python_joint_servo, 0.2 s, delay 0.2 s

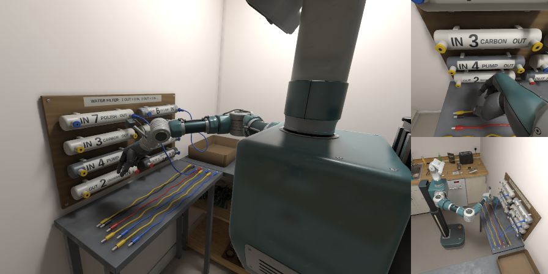R joints 89 38 -94 94 65 -48 90, 647 -8 176, 1 56 -83, 98 -19 -11, 11, tips 15 28 124, 15 65 125, 7 43 74, -10 40 66, -21 39 60. Torso joints 694. Base. Camera 10 314 505, 58 -77 -27, -79 -61 5
arm.servo_j([1.553, 0.668, -1.638, 1.639, 1.126, -0.838, 1.575])
arm.gripper.move(0.011)
arm.move_thumb(0.015, 0.028, 0.124)
arm.move_index(0.015, 0.065, 0.125)
arm.move_middle(0.007, 0.043, 0.074)
arm.move_ring(-0.010, 0.040, 0.066)
arm.move_little(-0.021, 0.039, 0.060)
torso.move(0.694)
base.move(0.000, 0.000, 0.000)

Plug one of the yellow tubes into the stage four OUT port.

arm.servo_j([1.433, 0.580, -1.704, 1.489, 1.213, -0.584, 1.219])
arm.move_ring(-0.010, 0.040, 0.065)
arm.move_little(-0.021, 0.039, 0.059)
torso.move(0.692)
